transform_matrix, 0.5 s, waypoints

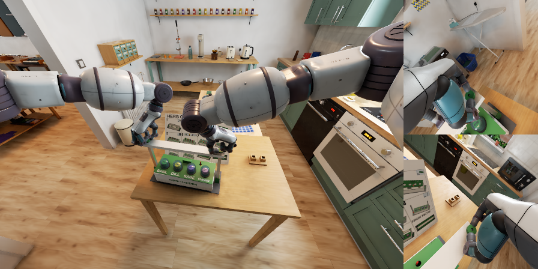R 578 -27 255, 1 1 -100, 28 -96 0, 8, tips 25 37 133, 26 76 135, 9 56 79. L 602 328 255, -1 -1 -100, 86 -50 0, 9, tips 25 -36 133, 26 -76 135, 9 -56 79. Base. Camera 162 10 713, 75 9 -65, 12 -99 0
right matrix: 0.958 0.285 0.014 0.578 0.285 -0.959 0.007 -0.027 0.016 -0.003 -1.000 0.255; gripper: 0.008; thumb: 0.025 0.037 0.133; index: 0.026 0.076 0.135; middle: 0.009 0.056 0.079
left matrix: 0.502 0.865 -0.006 0.602 0.865 -0.502 -0.006 0.328 -0.008 -0.002 -1.000 0.255; gripper: 0.009; thumb: 0.025 -0.036 0.133; index: 0.026 -0.076 0.135; middle: 0.009 -0.056 0.079
base: 0.000 0.000 0.000

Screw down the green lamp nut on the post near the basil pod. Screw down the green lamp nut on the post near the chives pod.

right matrix: 0.966 0.259 0.004 0.577 0.259 -0.966 -0.003 -0.027 0.004 0.004 -1.000 0.256; gripper: 0.000; thumb: 0.026 0.040 0.132; index: 0.026 0.073 0.134; middle: 0.009 0.055 0.079
left matrix: 0.524 0.852 -0.007 0.603 0.852 -0.524 0.003 0.329 -0.001 -0.008 -1.000 0.255; gripper: 0.000; thumb: 0.025 -0.045 0.131; index: 0.027 -0.068 0.132; middle: 0.009 -0.055 0.079
